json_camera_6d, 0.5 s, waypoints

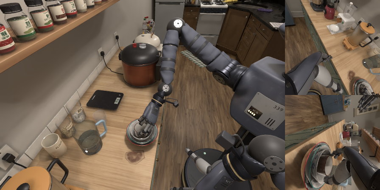R -4 158 759, -62 58 53, -5 64 -76, 72, tips 15 3 124, 24 90 125, 6 90 125, -10 41 60, -21 39 56. L 116 222 436, -44 12 89, 42 -85 32, 96, tips 15 12 123, 21 -106 124, 4 -106 125, -13 -107 122, -28 -104 102. Camera 723, -3 -74 -67
{"right": {"position": [-0.004, 0.158, 0.759], "rotation": [0.784, 0.499, 0.369, -0.052, 0.645, -0.763], "gripper": 0.072, "thumb": [0.015, 0.003, 0.124], "index": [0.024, 0.090, 0.125], "middle": [0.006, 0.090, 0.125], "ring": [-0.010, 0.041, 0.060], "little": [-0.021, 0.039, 0.056]}, "left": {"position": [0.116, 0.222, 0.436], "rotation": [-0.794, -0.515, -0.323, 0.421, -0.850, 0.318], "gripper": 0.096, "thumb": [0.015, 0.012, 0.123], "index": [0.021, -0.106, 0.124], "middle": [0.004, -0.106, 0.125], "ring": [-0.013, -0.107, 0.122], "little": [-0.028, -0.104, 0.102]}}

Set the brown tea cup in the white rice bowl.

{"right": {"position": [0.030, 0.101, 0.708], "rotation": [0.784, 0.500, 0.369, -0.053, 0.645, -0.762], "gripper": 0.094, "thumb": [0.015, -0.008, 0.124], "index": [0.024, 0.101, 0.126], "middle": [0.006, 0.101, 0.125], "ring": [-0.010, 0.039, 0.065], "little": [-0.021, 0.039, 0.059]}, "left": {"position": [0.117, 0.222, 0.436], "rotation": [-0.794, -0.515, -0.323, 0.421, -0.849, 0.318], "gripper": 0.096, "thumb": [0.015, 0.012, 0.123], "index": [0.021, -0.106, 0.124], "middle": [0.004, -0.106, 0.125], "ring": [-0.013, -0.107, 0.122], "little": [-0.028, -0.104, 0.102]}}
